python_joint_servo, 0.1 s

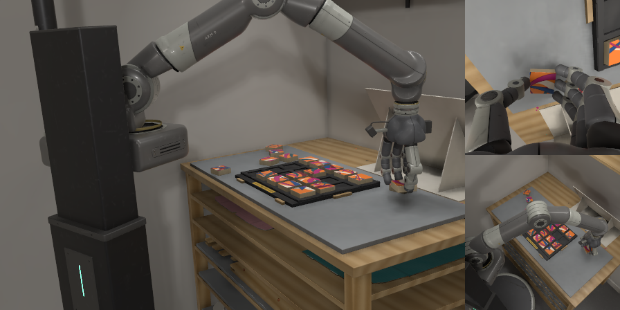R joints 53 54 -1 72 -13 64 -115, 471 -539 74, 3 2 -100, 75 66 4, 46, tips 0 -36 175, 30 32 178, 0 34 178, -30 33 178. Torso joints 827. Base. Camera -777 -997 482, 75 62 -24, 62 -78 -6
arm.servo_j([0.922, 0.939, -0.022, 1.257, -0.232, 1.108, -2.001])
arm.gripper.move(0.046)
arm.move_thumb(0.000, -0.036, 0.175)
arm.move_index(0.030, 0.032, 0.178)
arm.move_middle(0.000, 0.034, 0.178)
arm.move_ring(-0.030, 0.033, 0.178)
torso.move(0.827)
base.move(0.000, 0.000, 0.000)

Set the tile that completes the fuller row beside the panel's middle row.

arm.servo_j([0.884, 0.839, 0.010, 1.418, -0.228, 1.045, -2.003])
arm.gripper.move(0.031)
arm.move_thumb(0.000, -0.031, 0.174)
arm.move_index(0.030, 0.030, 0.177)
arm.move_middle(0.000, 0.029, 0.177)
arm.move_ring(-0.030, 0.032, 0.178)
